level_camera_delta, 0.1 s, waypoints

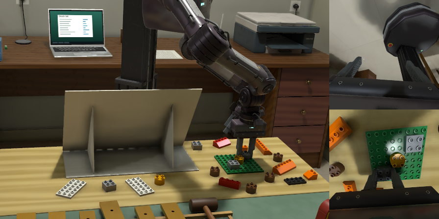R 318 708 1545, 0 100 0, -97 0 -25, 30. L 334 829 2085, -50 87 -1, -17 -10 -98, 110. Base. Camera 1472, 2 34 94, 100 -6 0

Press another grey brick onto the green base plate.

R500502499500500500514 L500500500500501500500 B500500500
